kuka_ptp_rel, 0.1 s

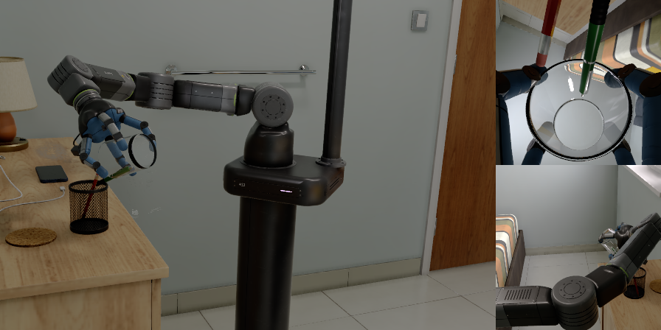R joints 64 86 100 69 140 -75 57, 631 -90 173, 31 77 -56, -68 59 43, 92, tips 0 -54 147, 47 2 146, 3 54 147, -52 -2 147. Camera 1701 585 488, -90 -35 -25, -37 93 4

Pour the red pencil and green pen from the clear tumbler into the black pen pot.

PTP_REL {A1 0.16, A2 0.71, A3 0.83, A4 -1.26, A5 1.14, A6 -1.00, A7 -0.71}
GRIP(76.6)
